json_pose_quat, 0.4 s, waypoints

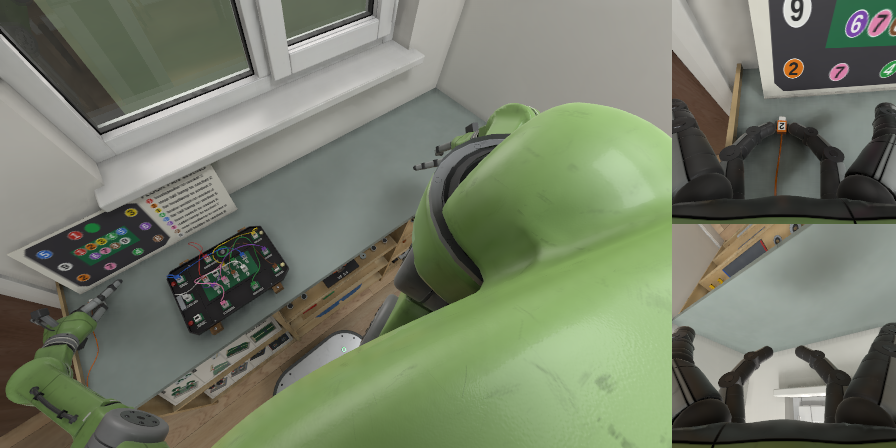R 323 -621 209, 44 -24 -87, 48 88 0, 126, tips 18 -98 131, 18 104 128, -18 21 146, -18 -22 147. L 644 407 29, 85 -13 -51, -14 -99 1, 126, tips 18 100 130, 18 -104 128, -18 -18 146, -18 14 145. Base. Camera 85 -39 789, 39 -29 -87, -60 -80 0
{"right": {"position": [0.323, -0.621, 0.209], "rotation": [0.249, 0.241, 0.936, -0.065], "gripper": 0.126, "thumb": [0.018, -0.098, 0.131], "index": [0.018, 0.104, 0.128], "middle": [-0.018, 0.021, 0.146], "ring": [-0.018, -0.022, 0.147]}, "left": {"position": [0.644, 0.407, 0.029], "rotation": [0.038, 0.868, -0.061, 0.491], "gripper": 0.126, "thumb": [0.018, 0.100, 0.130], "index": [0.018, -0.104, 0.128], "middle": [-0.018, -0.018, 0.146], "ring": [-0.018, 0.014, 0.145]}, "base": [0.000, 0.000, 0.000]}

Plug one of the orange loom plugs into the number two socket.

{"right": {"rotation": [0.250, 0.241, 0.936, -0.064], "middle": [-0.018, 0.021, 0.147]}, "left": {"position": [0.642, 0.406, 0.027], "rotation": [0.020, 0.867, -0.035, 0.497], "thumb": [0.018, 0.102, 0.129], "index": [0.018, -0.104, 0.127], "middle": [-0.018, -0.017, 0.146], "ring": [-0.018, 0.019, 0.146]}}
